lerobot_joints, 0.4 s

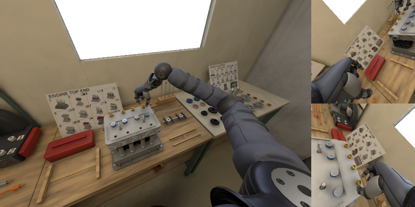R joints 75 45 -59 103 76 -76 12, 565 -144 267, 0 0 -100, 75 66 0, 16, tips 15 25 124, 16 69 125, 7 43 74, -10 41 66, -22 39 60. L joints 101 83 -75 110 98 -77 4, 470 371 351, -1 0 -100, -91 42 1, 43, tips 15 -7 125, 15 -87 126, 6 -43 74, -10 -40 66, -22 -39 60. Torso joints 681. Base. Head -23 39. Camera 129 -34 624, 72 -31 -63, -39 -92 0
{"right_j1.pos": 74.9, "right_j2.pos": 44.6, "right_j3.pos": -58.6, "right_j4.pos": 102.7, "right_j5.pos": 75.9, "right_j6.pos": -76.3, "right_j7.pos": 11.9, "right_grip.pos": 16, "right_thumb_x.pos": 14.9, "right_thumb_y.pos": 25.1, "right_thumb_z.pos": 124.3, "right_index_x.pos": 15.6, "right_index_y.pos": 68.6, "right_index_z.pos": 125.5, "right_middle_x.pos": 6.5, "right_middle_y.pos": 43.1, "right_middle_z.pos": 73.9, "right_ring_x.pos": -10.2, "right_ring_y.pos": 40.5, "right_ring_z.pos": 65.6, "right_little_x.pos": -21.6, "right_little_y.pos": 38.7, "right_little_z.pos": 59.6, "left_j1.pos": 101.3, "left_j2.pos": 83.0, "left_j3.pos": -75.3, "left_j4.pos": 110.0, "left_j5.pos": 98.1, "left_j6.pos": -77.3, "left_j7.pos": 4.4, "left_grip.pos": 44, "left_thumb_x.pos": 15.1, "left_thumb_y.pos": -7.3, "left_thumb_z.pos": 124.5, "left_index_x.pos": 15.2, "left_index_y.pos": -86.6, "left_index_z.pos": 125.7, "left_middle_x.pos": 6.0, "left_middle_y.pos": -43.3, "left_middle_z.pos": 74.3, "left_ring_x.pos": -9.7, "left_ring_y.pos": -40.1, "left_ring_z.pos": 65.7, "left_little_x.pos": -21.5, "left_little_y.pos": -38.7, "left_little_z.pos": 59.5, "t1.pos": 681.2, "forward.pos": 0.0, "left.pos": 0.0, "turn_left.pos": 0.0, "pan.pos": -23.1, "tilt.pos": 38.8}

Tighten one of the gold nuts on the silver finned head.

{"right_j1.pos": 75.6, "right_j2.pos": 40.8, "right_j3.pos": -57.0, "right_j4.pos": 96.2, "right_j5.pos": 85.6, "right_j6.pos": -77.6, "right_j7.pos": -7.2, "right_grip.pos": 16, "right_thumb_x.pos": 14.8, "right_thumb_y.pos": 24.7, "right_thumb_z.pos": 124.5, "right_index_x.pos": 15.4, "right_index_y.pos": 68.3, "right_index_z.pos": 125.5, "right_middle_x.pos": 6.5, "right_middle_y.pos": 43.1, "right_middle_z.pos": 73.6, "right_ring_x.pos": -10.2, "right_ring_y.pos": 40.6, "right_ring_z.pos": 65.6, "right_little_x.pos": -21.4, "right_little_y.pos": 38.7, "right_little_z.pos": 59.7, "left_j1.pos": 101.4, "left_j2.pos": 83.0, "left_j3.pos": -75.3, "left_j4.pos": 110.0, "left_j5.pos": 98.2, "left_j6.pos": -77.3, "left_j7.pos": 4.5, "left_grip.pos": 44, "left_thumb_x.pos": 15.3, "left_thumb_y.pos": -7.1, "left_thumb_z.pos": 124.7, "left_index_x.pos": 15.2, "left_index_y.pos": -86.8, "left_index_z.pos": 125.7, "left_middle_x.pos": 6.0, "left_middle_y.pos": -43.3, "left_middle_z.pos": 73.6, "left_ring_x.pos": -9.8, "left_ring_y.pos": -39.5, "left_ring_z.pos": 64.9, "left_little_x.pos": -21.3, "left_little_y.pos": -38.6, "left_little_z.pos": 59.5, "t1.pos": 681.1, "forward.pos": 0.1, "left.pos": 0.0, "turn_left.pos": 0.0, "pan.pos": -23.0, "tilt.pos": 38.9}
